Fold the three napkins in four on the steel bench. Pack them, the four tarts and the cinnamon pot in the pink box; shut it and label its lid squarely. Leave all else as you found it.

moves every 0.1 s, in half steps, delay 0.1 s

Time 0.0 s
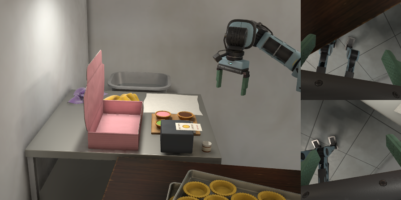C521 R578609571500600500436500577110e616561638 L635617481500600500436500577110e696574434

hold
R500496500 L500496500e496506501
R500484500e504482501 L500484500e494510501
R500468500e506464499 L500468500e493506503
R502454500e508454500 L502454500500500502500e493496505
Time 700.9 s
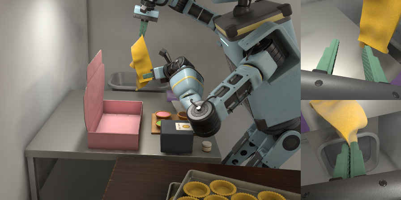C521 R488570651483598512402483497002e535533709 L496608618437537569574501567039e540611507

L500498498e493484494
hold
hold
hold
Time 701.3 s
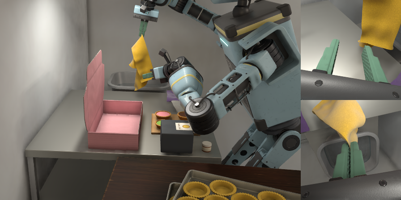C521 R487570651483598512402483497002e535533709 L496608618437537568574502567039e539608506

hold
L500500500
R500500500
hold
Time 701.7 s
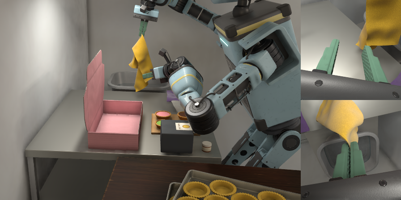C521 R487570651483598512402483497002e535533709 L496608618437537568574501567039e539608506

hold
hold
hold
hold
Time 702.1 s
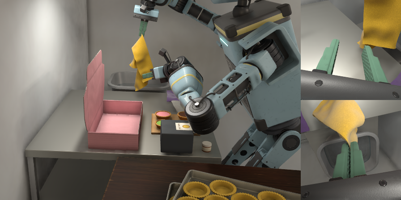C521 R487570651483598512402483497002e535533709 L496608618437537568574501567039e539608506

hold
hold
hold
hold
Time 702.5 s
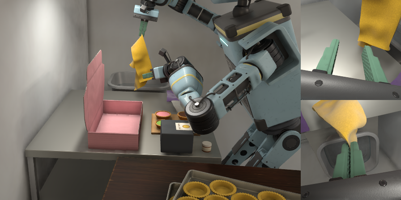C521 R487570651483598512402483497002e535533708 L496608618437537568574501567039e539608506

hold
hold
hold
hold
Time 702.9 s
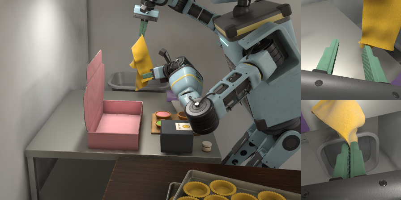C521 R487570651483598512402483497002e535533708 L496608618437537568574501567039e539608506

hold
hold
hold
hold
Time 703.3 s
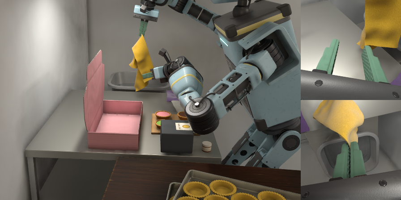C521 R487570651483598512402483497002e535533708 L496608618437537568574501567039e539608506

hold
hold
hold
hold
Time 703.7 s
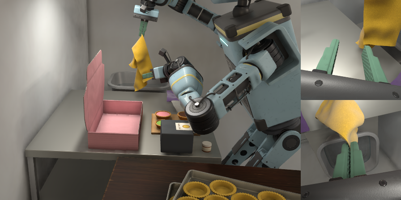C521 R487570651483598512402483497002e535533709 L496608618437537568574501567039e539608506

hold
hold
hold
hold
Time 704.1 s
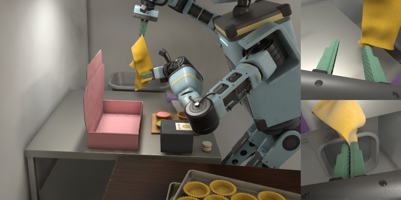C521 R487570651483598512402483497002e535533709 L496608618437537568574501567039e539608506

hold
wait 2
Le491480494
Le480456487
Le477444485
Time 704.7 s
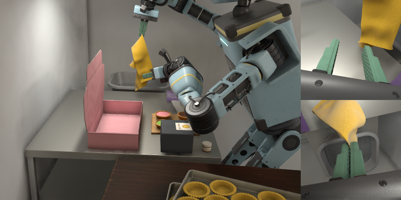C521 R487570651483598512402483497002e535533709 L496608618437537568574501567039e537604505

Le476442487
Le477440491
Le479440493
L500498500500500500500e480440496
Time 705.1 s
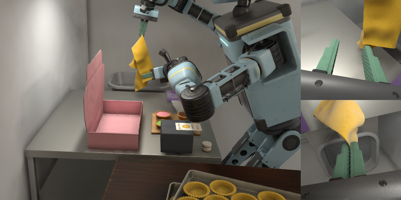C521 R487570651483598512402483497002e535533708 L496608618437537569574502567039e532591503

Le482442500
Le483440502
L500500500e483440504
Le484440507
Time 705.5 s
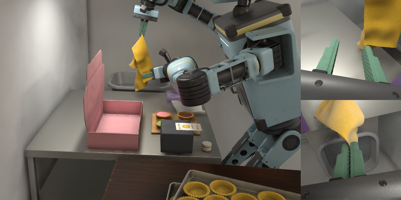C521 R487570651483598512402483497002e535533708 L496608618437537569574502567039e528579503

L500500500e490458506
Le497480503
hold
hold
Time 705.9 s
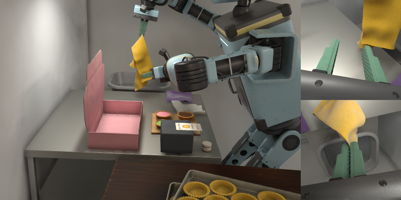C521 R487569651483598512402483497002e535533708 L496608618437537569574502567039e527573504

hold
hold
R500500500500506500500
R502500500500510500500 L500500500500498500503
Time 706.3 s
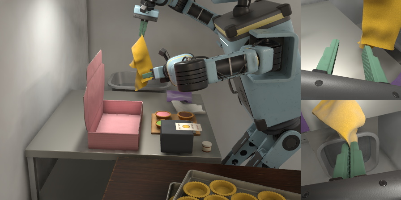C521 R487570651483598512401483499002e535533708 L496608618437537569574502567039e527573504

R504500501500514500500e505484495 L502500498
R504500501500518500500e510476494
R504498501500522500500 L502500500
R504500501500524500500 L504500501500500498500
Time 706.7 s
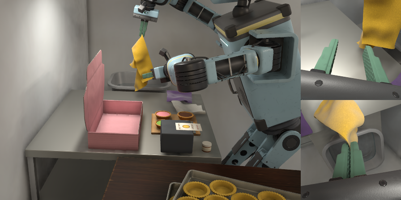C521 R488570651484598514402483510002e536531708 L496608618437537568574502568042e527573504

R503500503500526500500
R503500503500528500500 L502500500498498498500
R504500501500530500500 L504500501
R506500501500530500500e502490492 L506500501500498500503
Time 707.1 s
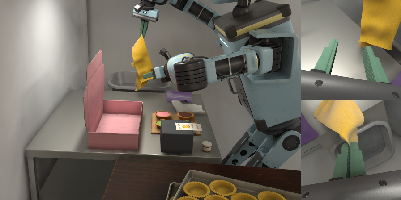C521 R489570651487598517406483529002e536530706 L497608618437538567573501568042e527573504

R506500501500532500500
R506500501500532500500 L502500500498500498500
R506502501500532500500 L504500501498500498500
R503500503500532500500 L504500501500498498500
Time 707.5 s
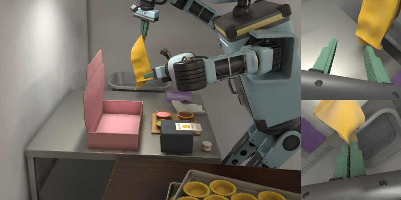C521 R490570652492598520416483551002e536528705 L497608618437539567573501569045e526573505

R503500503500532500500 L504502501500498498500
R506500501500530500500
R506500501500530500500e503492497 L502500500498498500500
R503500503500530500500
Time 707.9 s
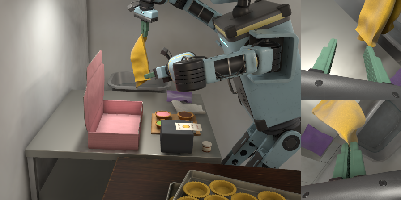C521 R491570652497598521432483571002e536527703 L498608618436540566572500570045e526573506

R503500503498528500500 L502500502
R504502501498528500500 L501502504500498498500
R502500502500530500500 L503498507
R503500503500532500500 L503498507500496500500
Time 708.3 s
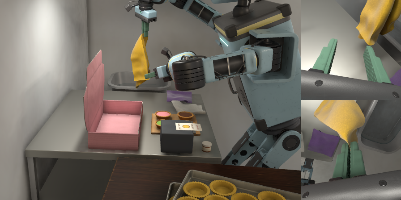C521 R492570653501598521447483583002e536527703 L498608619436541565571500571045e526573507

R503500503500534500500 L502500509
R503498503500534500500e503492497 L502500511500496500503e490496518
R503498503500534500500 L501500513
R503500503500534500500 L503498513500498500500
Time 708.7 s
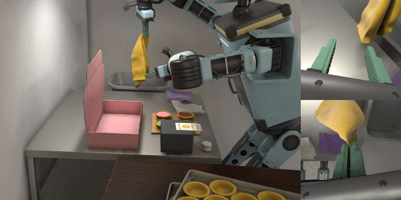C521 R492570653507598520469483594002e536526702 L499608621434541563569500572048e524573510

R503502503500534500500 L501500513500496500500
R503500503500534500500 L501500513500496500500
R503500505500532500500 L501500513
R503500505500530500500 L501498513500498500500
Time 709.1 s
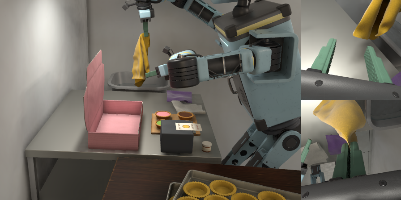C521 R493570654512598517497483598002e536526702 L499608624432541562567500574048e522574514

R502500502500526500500e504494501 L501500513500496500500
R502500502500524500500 L501500513
R502500500500522500500 L502500511500498500500
R502500500500518500500 L500500508500498500500
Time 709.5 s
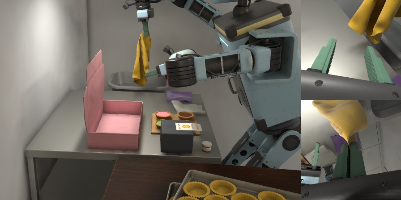C521 R494570655515598515513483598002e537525703 L500607626431540560566500575048e521574518

R502500500500514500500 L501500506
R502500502500510500500 L501500504
R500500502500506500500
L500500502
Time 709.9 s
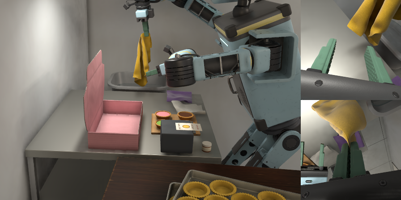C521 R494570655517598514523483596002e537525703 L500607628431540560565500576048e520575520

hold
hold
hold
hold
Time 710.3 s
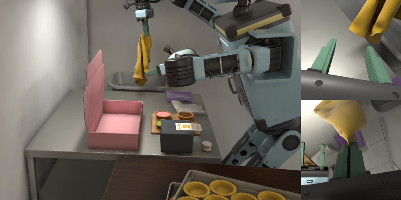C521 R494570655517598514523483596002e537525703 L500607628431540560565500576048e520575520

hold
hold
hold
hold
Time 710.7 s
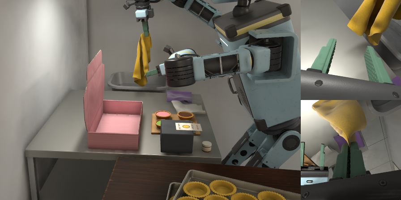C521 R494570655517598514523483596002e537525703 L500607628431540560565500576048e520575520

hold
L495502503500502500503
L490504508502504502500
L485508513503506503500
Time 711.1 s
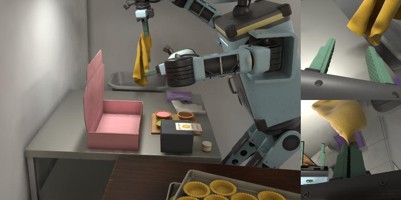C521 R494570655517598514523483596002e537525703 L499608628431540561566500575051e520575520

L482508517505510503500
L480508518505512505500e501504496
L478510518505512505500
L477512520505512505503
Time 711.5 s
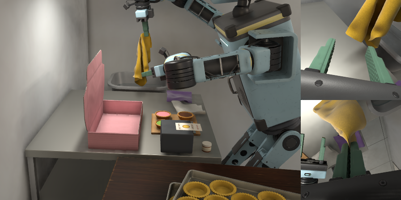C521 R494570655517598514523483596002e537525703 L495610632435536567571500570051e520577519

L477510520505512505500
L477510520505512505500
L478508518505512505500
L480508516505510503500
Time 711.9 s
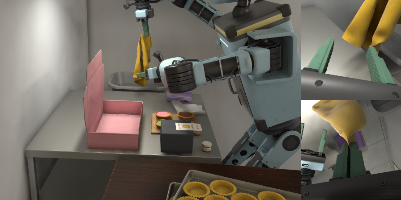C521 R494570655517598514523483596002e537525703 L489612637440530574578500563054e521580519

L484508515503510503500
L487506512502508502503
L490506506502504502500
hold
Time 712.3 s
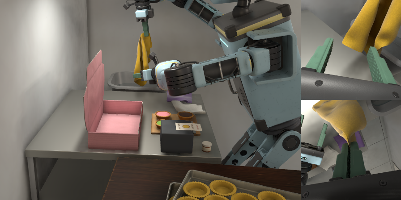C521 R494570655517598514523483596002e537525703 L487613639444528578581500558057e521582520

hold
L500498500
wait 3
L497502503
L496502507
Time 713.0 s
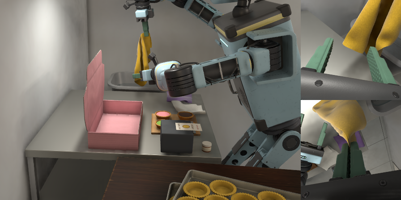C521 R494570655517598514523483596002e537525703 L487614639444528578581500558057e521583520

L496502509
L494502509
L494504511
L491504512e497498514
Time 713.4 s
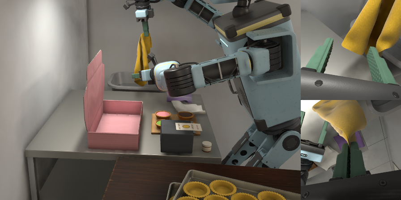C521 R494570655517598514523483596002e537525703 L485614641444528578581500558057e521584522

L491504514e497496516
L491504514e497500514
L493508513e497504514
L491504512
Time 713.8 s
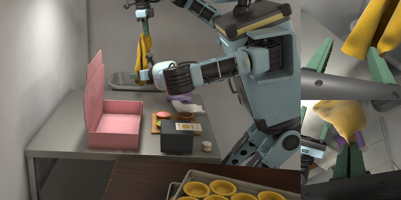C521 R494570655517598514523483596002e537525703 L484615644444528578581500558057e520583525

L492502510
L494504509
L496504507
L497502505
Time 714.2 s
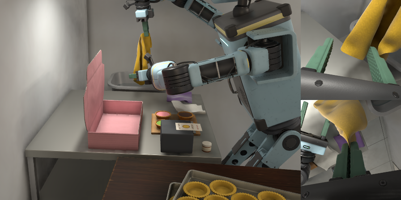C521 R494570655517598514523483596002e537525703 L482616646444528578581500558057e520584528

hold
hold
L500500500
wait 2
L502500500
L504500501
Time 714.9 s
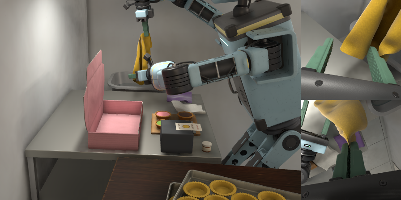C521 R494570655517598514523483596002e537525703 L482616647444528578581500558057e519584528

L503500503
L503500505
L501500504
L499500506
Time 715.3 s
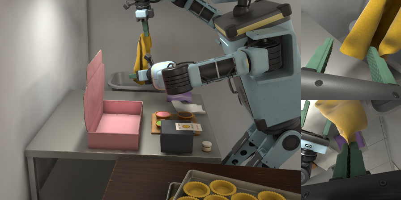C521 R494570655517598514523483596002e537525703 L482616648444528578581500558057e519584529

L494500507
L494502509
L494502509
L494500509
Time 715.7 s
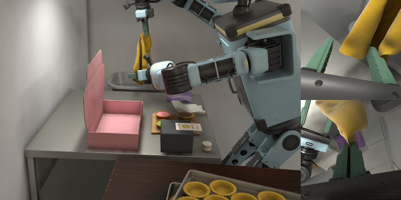C521 R494570655517598514523483596002e537525703 L481617649444528578581500558057e519585530

L492500507
L495500505
hold
hold
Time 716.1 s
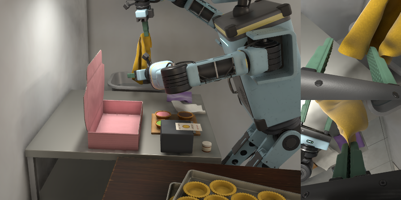C521 R494570655517598514523483596002e537525703 L480617651444528578581500558057e519585532

L500500500
hold
L500500500500500500494
L502500502
L501502506500500500490
L503502507
L503500507500500500493
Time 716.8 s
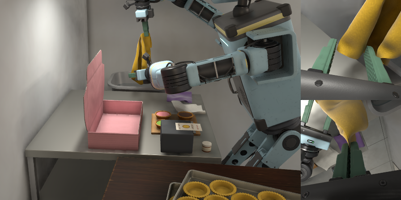C521 R494570655517598514523483596002e537525703 L480617652444528578581500558046e519585533

L501500506
L501502506500500500496
L503502507
L503500507500500500494
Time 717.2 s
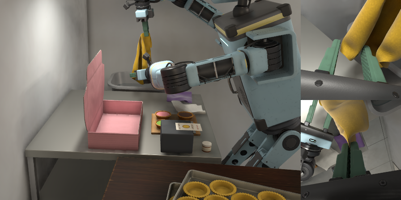C521 R494570655517598514523483596002e537525703 L481617653444528578581500558035e519585534

L503500507
L503502507500500500496
L503502505
L503500503500500500494e497494503
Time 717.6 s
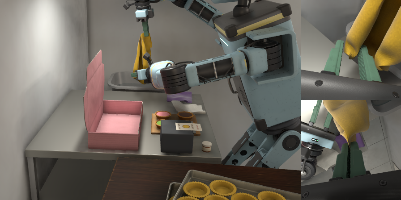C521 R494570655517598514523483596002e537525703 L481617654444528578581500558025e519586536

L505498503
L505500503500500500496
L505502503
L505500503500500500495
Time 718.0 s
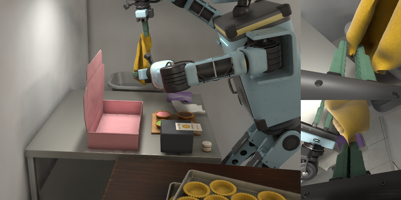C521 R494570655517598514523483596002e537525703 L482617655444528578581500558015e518585536

L503500503
L503500503500500500497
L505500503
L505500505500500500495
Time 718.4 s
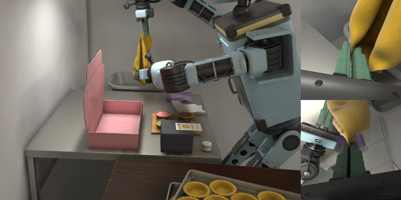C521 R494570655517598514523483596002e537525703 L483617655444528578581500558005e518586537

L505500505
L503500503
hold
hold
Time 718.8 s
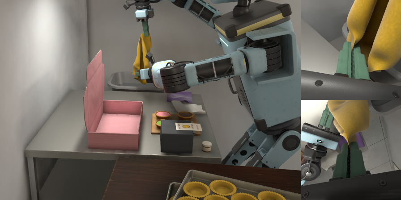C521 R494570655517598514523483596002e537525703 L484617656444528578581500558002e518586537

hold
hold
hold
R500494502498494500500 L501494494497504497500
R497490503494486499500 L501486488495508497500
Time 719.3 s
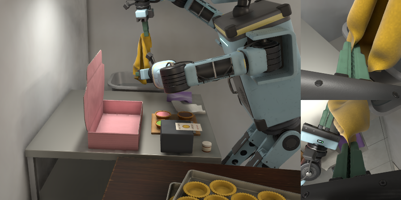C521 R494570655517598514523483596002e537525703 L484617656444528578581500558002e518586537

R497486505492480498500 L500480480491512494500
R495486505492476498500 L501480476489514494500
R494486507493472496500 L500476471487516493500
R494490507491468496500e501502504 L503478470486516491500
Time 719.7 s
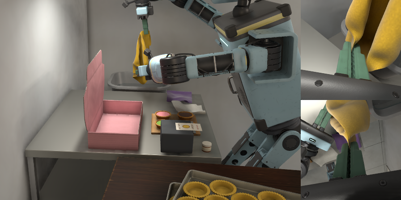C521 R493567656516598511506488599002e537526704 L485613652453535581586501550002e517571532

R492492507490468498500 L501478469484516490500
R492494507490470498500 L500480471486516491500
R492498507492470500500 L499482469485516493500
R490504506491470502500 L497486469485516495500
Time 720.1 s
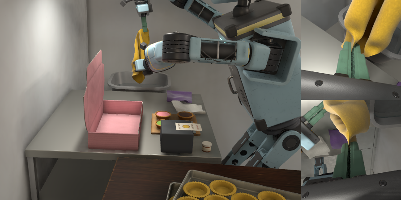C521 R492565657516598508486494599002e537527705 L485609646464545581591500541002e518555530

R490508506491470504500 L497486467482514496500
R490512508491470504500 L497488467482514496500
R489514506491470504500 L493488466483516494500
R489518506491470504500 L494490464483516494500
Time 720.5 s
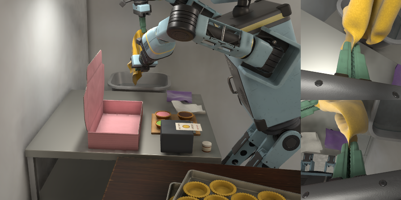C521 R490567659512599504464500593002e537530708 L484606638474556579595501531002e522535533

R489520506491470504500e501512515 L494490464482514496500
R487522505491470504500e501512513 L493492466482514496500e525454534
R487522503491470504500 L493494468485516495500
R487524501491470504500 L493498468485514495500e512482521
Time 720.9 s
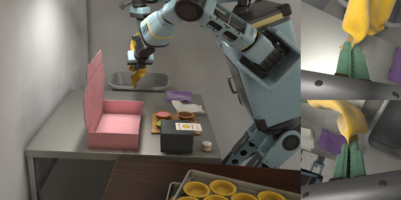C521 R487571660508600500444505582002e537533711 L482604631485566573598501520002e529520541

R487522501494470507500 L490496471482510500500e509484514
R487526503495472511500 L490500471481508504500e507490508
R485530501497472514500 L491502474481508504500e503494503
R485534501497472514500 L491500474481508504500e504494501
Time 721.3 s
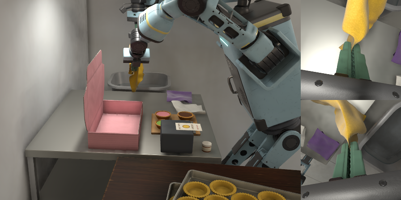C521 R484577660502600496425504566002e537538715 L480604623491577564599503510002e531517544

R484536500497470514500 L489498475481506504500e505492503
R485540501495472513500 L489502475481506504500e503496505
R485538501495474513500 L489500477483508504500e503498505
R487536501497474514500 L490498479483508504500e503498507
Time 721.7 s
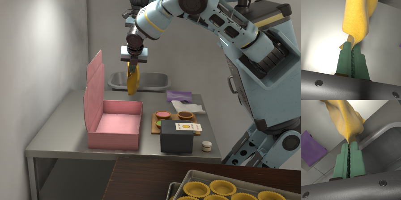C521 R481585660493599493412497548002e538543719 L478604617492585552600507504002e532516545

R488536499497474512500 L492502482485506505500e502498509
R488532499498478510500 L491500486485504505500e502496511
R490532500496480509500 L490502488485502505500e501498513
R490532500496480509500 L490502490486502507500e503496513
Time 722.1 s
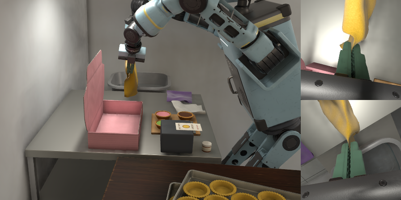C521 R478593660486598489406490532002e539547722 L475604614490590542599511499002e532515547

R491534502498480508500 L492506490488500508500e503496513
R492530500498480508500 L492504492488500508500e503496513
R492530500498480508500 L492506492486500507500e499500512
R492530500496482507500 L492506492488500508500e500500510
